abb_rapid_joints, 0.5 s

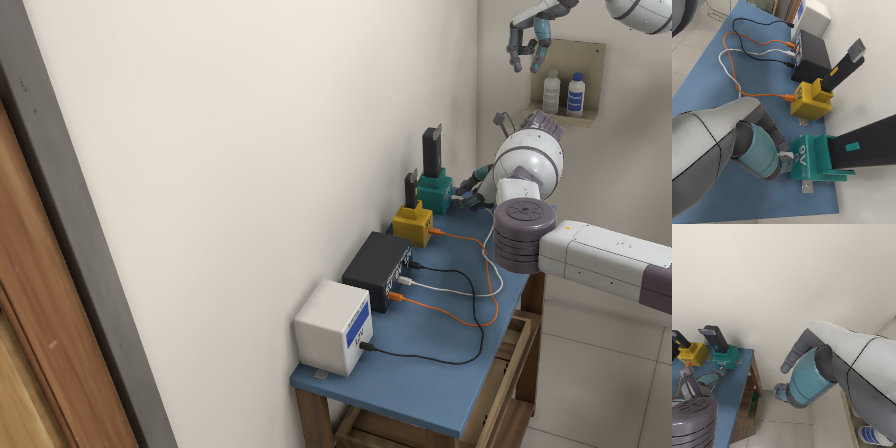R joints 147 91 -81 104 -84 84 -134, 620 -558 295, 1 42 -91, 92 -37 -16, 10, tips 22 37 153, 23 79 155, 9 55 92. L joints 125 -15 -96 79 -127 107 26, 743 -330 44, 74 -26 -61, 1 -91 41, 0, tips 22 -43 153, 24 -72 155, 9 -55 79. Torso joints 269. Base. Camera 461 1275 1233, 29 -74 -61, -95 -29 -10
T_ROB_R: MoveAbsJ [146.9,91.3,-80.6,104.3,-84.4,83.9,-134.1], vmax, fine, tool0;
T_ROB_R: g_MoveTo 9.7;
T_ROB_R: Set_thumb [21.6,36.8,153.0];
T_ROB_R: Set_index [23.3,79.4,154.8];
T_ROB_R: Set_middle [9.0,54.5,92.3];
T_ROB_L: MoveAbsJ [124.5,-14.5,-95.6,78.6,-127.4,107.4,25.6], vmax, fine, tool0;
T_ROB_L: g_MoveTo 0.0;
T_ROB_L: Set_thumb [21.9,-43.4,152.5];
T_ROB_L: Set_index [24.1,-71.9,154.7];
T_ROB_L: Set_middle [8.6,-55.4,78.7];
Set_torso [269.2];
Set_base [0.0,0.0,0.0];

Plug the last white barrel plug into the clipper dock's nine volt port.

T_ROB_R: MoveAbsJ [146.9,91.3,-80.6,104.2,-84.4,83.9,-134.2], vmax, fine, tool0;
T_ROB_R: g_MoveTo 9.8;
T_ROB_R: Set_thumb [21.4,36.6,153.0];
T_ROB_R: Set_index [23.3,79.3,154.8];
T_ROB_R: Set_middle [9.0,54.3,91.7];
T_ROB_L: MoveAbsJ [124.6,-14.8,-95.8,77.1,-127.5,106.6,24.7], vmax, fine, tool0;
T_ROB_L: Set_thumb [23.7,-54.5,149.5];
T_ROB_L: Set_index [26.1,-61.0,151.2];
T_ROB_L: Set_middle [8.5,-55.1,78.7];
